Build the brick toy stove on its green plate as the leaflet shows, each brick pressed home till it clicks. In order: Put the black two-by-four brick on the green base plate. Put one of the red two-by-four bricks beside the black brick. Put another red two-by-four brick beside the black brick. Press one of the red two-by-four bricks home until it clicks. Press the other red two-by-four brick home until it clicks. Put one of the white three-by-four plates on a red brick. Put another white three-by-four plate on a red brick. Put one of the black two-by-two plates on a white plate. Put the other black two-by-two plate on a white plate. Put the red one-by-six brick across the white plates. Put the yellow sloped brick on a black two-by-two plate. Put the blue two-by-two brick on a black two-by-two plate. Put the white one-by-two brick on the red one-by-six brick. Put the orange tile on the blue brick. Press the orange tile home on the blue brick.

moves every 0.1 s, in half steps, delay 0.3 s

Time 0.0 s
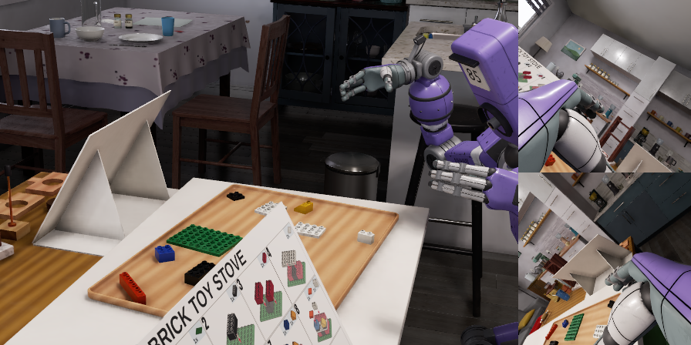C520 R567608720463521410409512540096t515488623i521606624m504606625r487607622e633665767 L584605556430508571568537563096t515512623i521394624m504394625r487393622e653684536

hold
R500496500e508494502 L500496500
R502486500e522478509 L502486500e502486500
R504472500e529462512 L504474500e504476500
R504460500e532448510 L504462500e506464500
R502452500500500502500e532440508 L502454498e508454498
R500446500e530432510 L500446498500500502500e506446494
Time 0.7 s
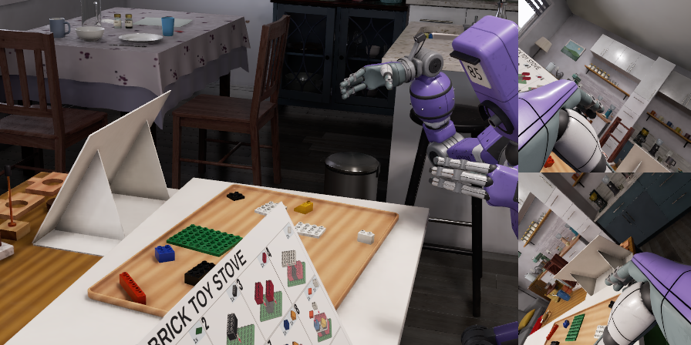C520 R567606720463521410409512540096t515488623i521606624m504606625r487607622e635663768 L585603556430508571568537563096t515512623i521394624m504394625r487393622e653683536

R500452500e524438507 L500452500e506452496
R500460500e518448503 L500460502e506458498
R500464500e516454501 L500464500e506462500
R500464500e514454501 L500462500e504462500
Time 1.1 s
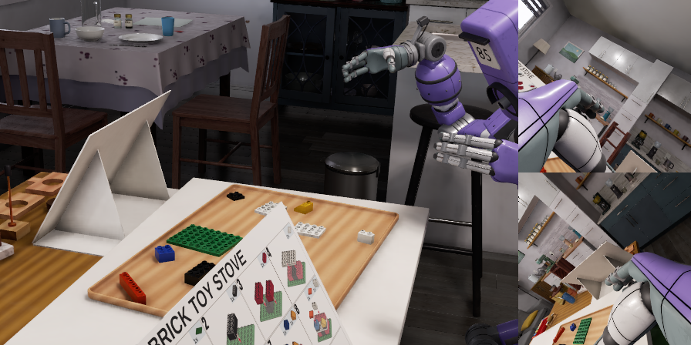C520 R568594720463520409409511540096t515488623i521606624m504606625r487607622e642650770 L585592556430508571568538563096t515512623i521394624m504394625r487393622e654673535

R500458500e514450501 L500460500e504458498
R500462500e512454501 L500462500e504460500
R500462500e512454501 L498462500e504460500
R498464500e512454501 L498462500e504460500
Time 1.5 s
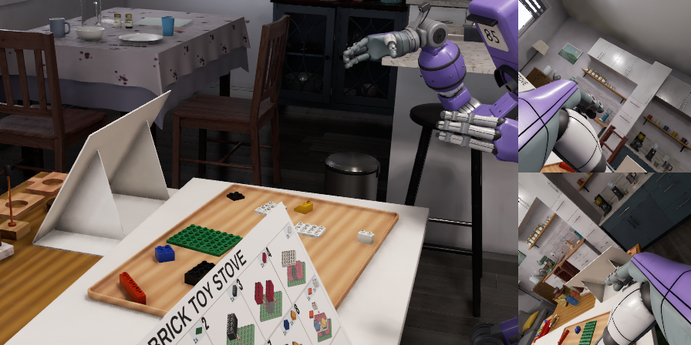C520 R568586720463520409409511540096t515488623i521606624m504606625r487607622e646639771 L585583556430508571568538563096t515512623i521394624m504394625r487393622e655664535

R498462500e512452503 L500460500e502458498
R498462500e510452503 L500462500e500460498
R500462500e508454502 L498464500e500460498
R500464502e508456500 L498464500e500462498
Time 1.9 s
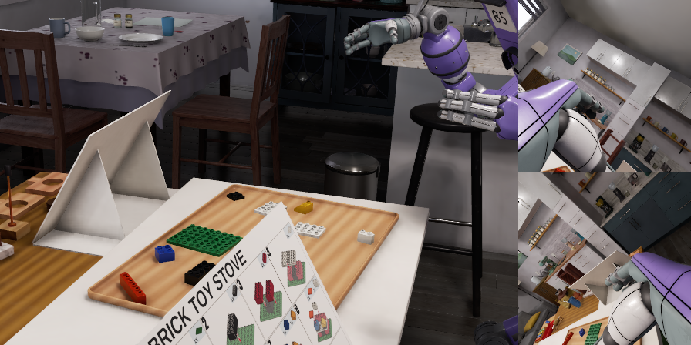C520 R568577720463520409409511540096t515488623i521606624m504606625r487607622e648629771 L585575556430508571568538563096t515512623i521394624m504394625r487393622e656655535

R498464502e508456500 L498464500500500498500e500462498
R498468500500500498500e510458501 L498468500e500466502
R498476500e514462501 L498476500e504474506
R498490500e514476503 L500488500e502486506
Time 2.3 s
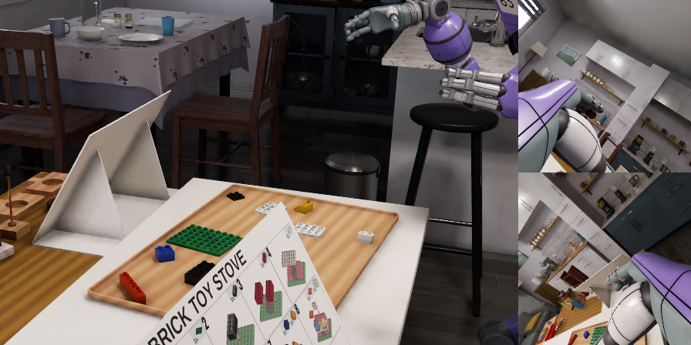C520 R568569720463520409409511540096t515488623i521606624m504606625r487607622e650618771 L585566556430508571568538563096t515512623i521394624m504394625r487393622e656646534

Re510490503
hold
L500498500
hold
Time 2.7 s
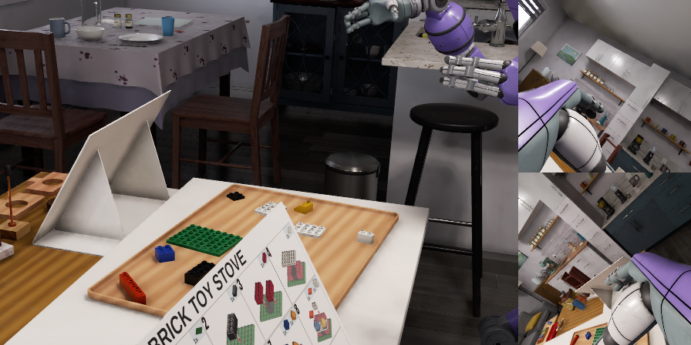C520 R567565720463520409409512540096t515488623i521606624m504606625r487607622e653611772 L584562556430508571569537563096t515512623i521394624m504394625r487393622e657641535

hold
B501502499
B504506496
B509512491
B514519487
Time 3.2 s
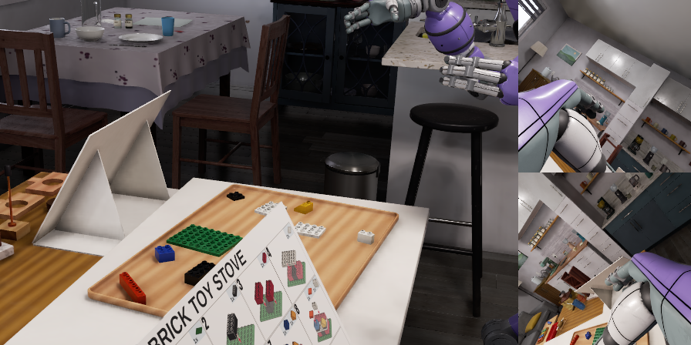C520 R567565720463520409409512540096t515488623i521606624m504606625r487607622e653610772 L584562556430508571569537563096t515512623i521394624m504394625r487393622e656641535

B517524484
B520528481
B523531478
L498500500 B525533477
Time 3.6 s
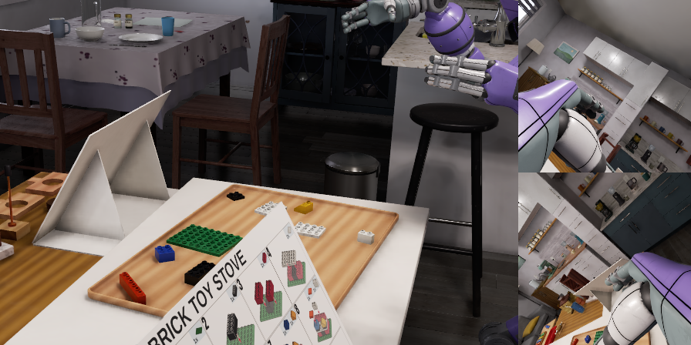C520 R564565718460520411410512543096t515488623i521606624m504606625r487607622e652610768 L577562553433508573570537560096t515512623i521394624m504394625r487393622e650641531

B524534477
B524533477
B522530479
B520527482
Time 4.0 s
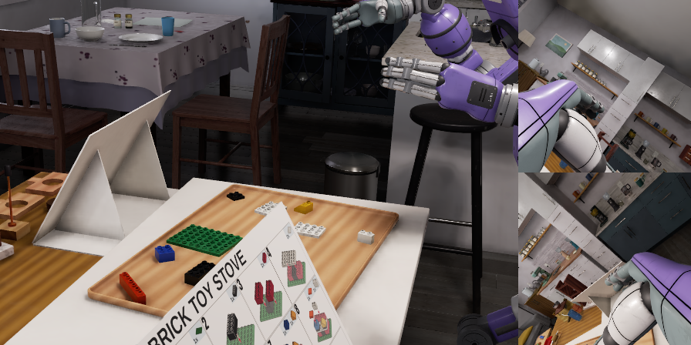C520 R558565713454520413413512549096t515488623i521606624m504606625r487607622e649610758 L559562548438508578574537556096t515512623i521394624m504394625r487393622e631641522

B516523485
B512517488
B508510492
B503504496
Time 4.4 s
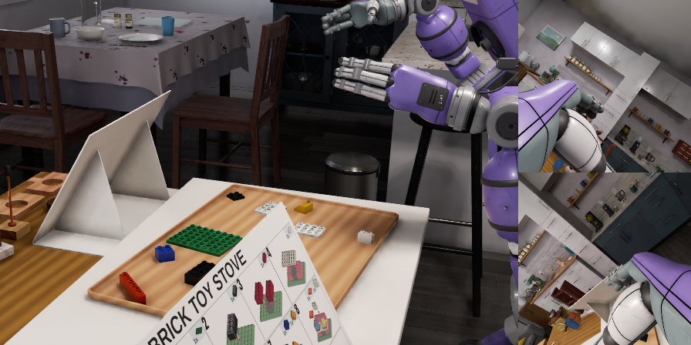C520 R551565709449521417417512554096t515488623i521606624m504606625r487607622e645610747 L542562544443508581578537551096t515512623i521394624m504394625r487393622e612641513

hold
hold
hold
hold
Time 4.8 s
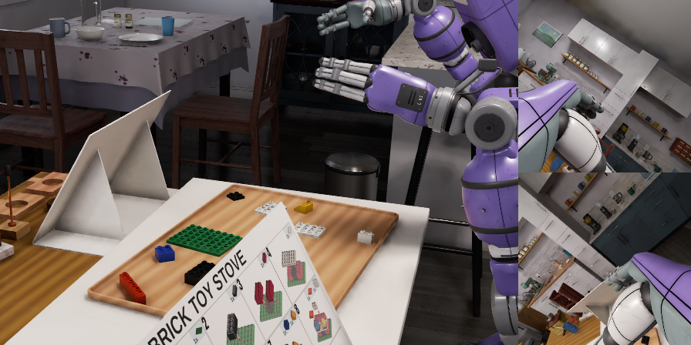C520 R549565708447521418418512556096t515488623i521606624m504606625r487607622e643610743 L536562543444508583579537549096t515512623i521394624m504394625r487393622e604641510

hold
L500500502
L496500506498502500500
L489500511498504500500
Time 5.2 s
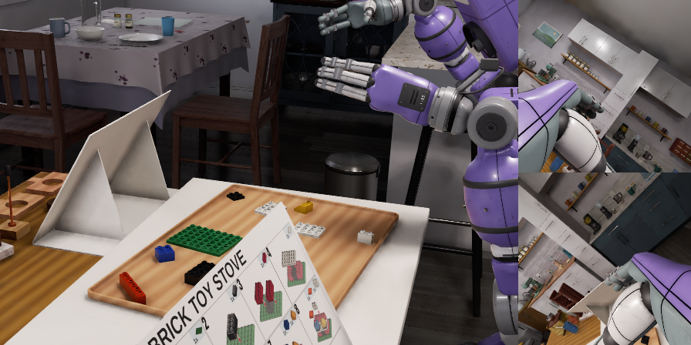C520 R549565708447521418418512556096t515488623i521606624m504606625r487607622e644610743 L537562543444508583579537549096t515512623i521394624m504394625r487393622e605641510

L485500517496504502500e486496501
L481500523494506502500e480494501
L474500531492508502500e478490499
L470500536490510501500e474488499
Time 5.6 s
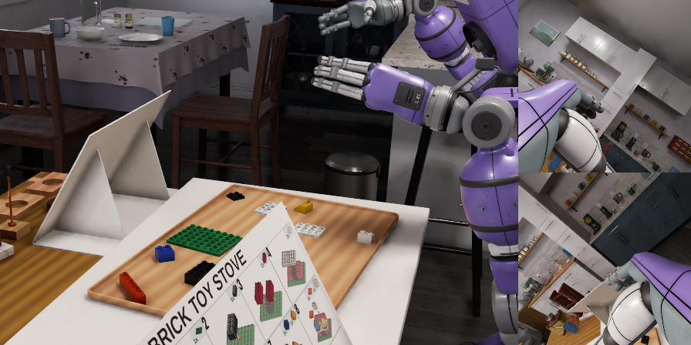C520 R550565708447520418418512556096t515488623i521606624m504606625r487607622e644610743 L536562545446509584579538547096t515512623i521394624m504394625r487393622e604640510

L467502544488510503500e472486498
L465506548488510503500e472484500
L463508554486512503500e470480500
L461510560482512503500e468476498
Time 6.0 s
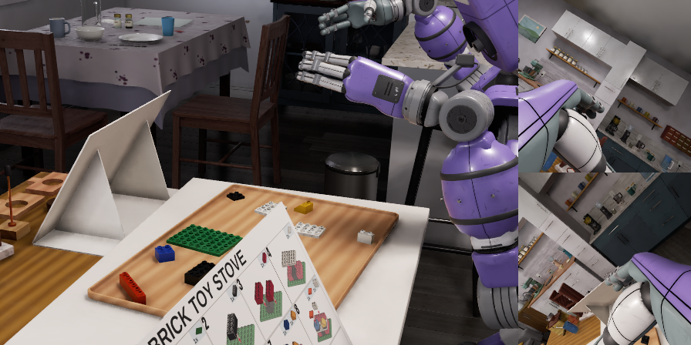C520 R550565708447521418418512556096t515488623i521606624m504606625r487607622e644610743 L530563552451514586582542539096t515512623i521394624m504394625r487393622e599638510

L458514564480512505500e468474498
L460518564480512505500e470472498
L460524566478510505500e472472498
L460530566476510505500e470470500
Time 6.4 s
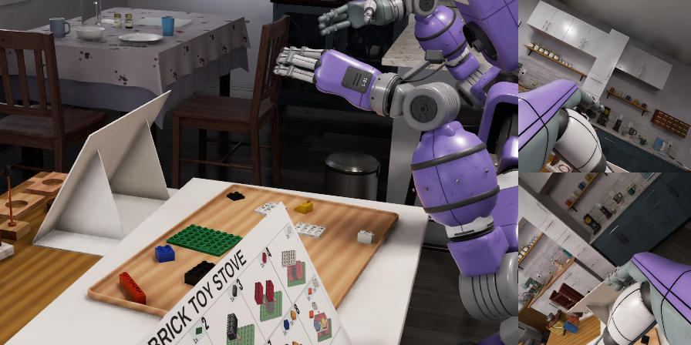C520 R550565708447521418418512556096t515488623i521606624m504606625r487607622e644610743 L522565565459524588584549526096t515512623i521394624m504394625r487393622e592633509

L462536564474510505500e472468500
L463544560472508504500e476466499
L463550552470506504500
L463556546470506504500
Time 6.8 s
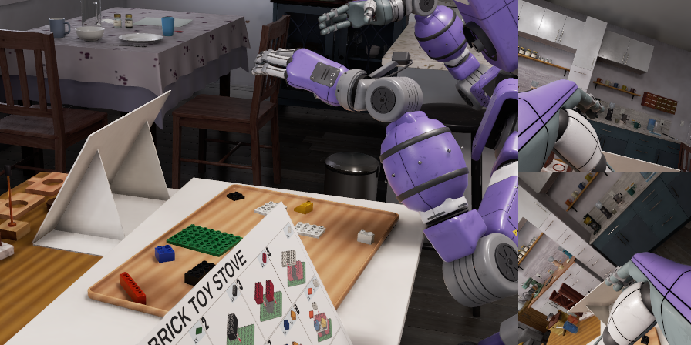C520 R550565708447521418418512556096t515488623i521606624m504606625r487607622e644610743 L513571580465539585583555509096t515512623i521394624m504394625r487393622e586627509

L464562536470504506500e488464495
L466564526470502506500e494464492
L467570514470502504500e496464492
L470574504470502504500e498468494
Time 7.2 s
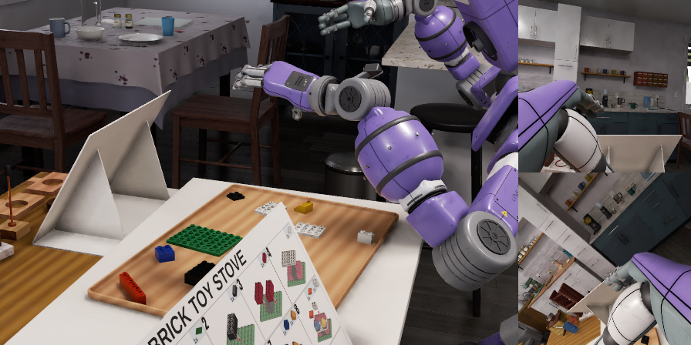C520 R550565708447521418418512556096t515488623i521606624m504606625r487607622e644610743 L505584591468556576581558492096t515512623i521394624m504394625r487393622e581619509

L470574494470500504500e502468492
L475572485470498502500e504470492
L477574475472498502500e509472490
L480574469474498503500e511476491
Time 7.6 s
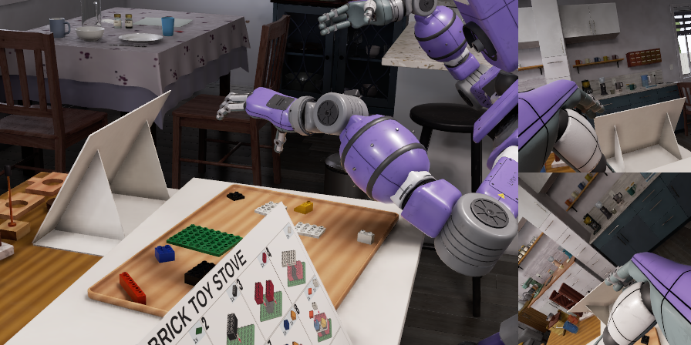C520 R549565708447520418418512556096t515488623i521606624m504606625r487607622e644610743 L498600593466571562579557477096t515512623i521394624m504394625r487393622e580612507

L482570461474498501500e511476491
L488562459476498501500e513480491
L490558457478498501500e510482493
L492558456480498499500
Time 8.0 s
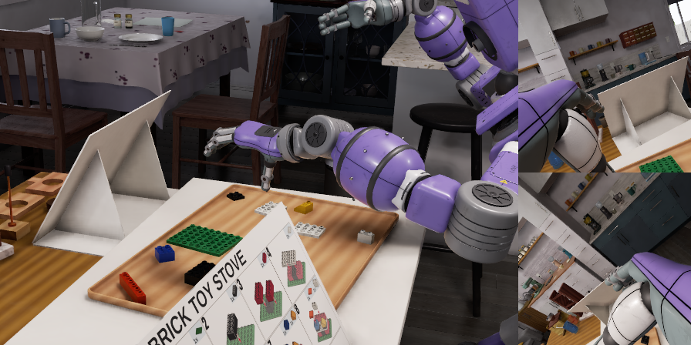C520 R550565708447520418418512556096t515488623i521606624m504606625r487607622e644610743 L493616586464582545578553466096t515512623i521394624m504394625r487393622e582606505

L496550458484498499500
L498544462486498499500
L500536466488498499500
L502532472488498499500
